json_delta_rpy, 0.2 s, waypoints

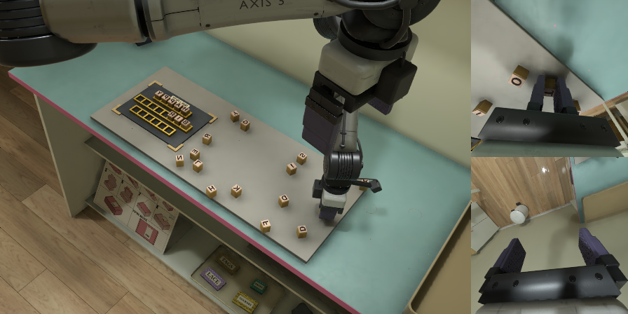R 607 6 688, 0 0 -100, 0 100 0, 94. L 434 351 41, 0 0 -100, 65 -76 0, 19. Base. Camera 825 -394 1082, -47 48 -74, 67 74 6

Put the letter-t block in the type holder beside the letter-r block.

{"right": {"position": {"x": -0.1, "y": 0.3, "z": 0.1}}, "left": {"position": {"x": 0.0, "y": 0.0, "z": 7.0}, "grip": 0.00}}
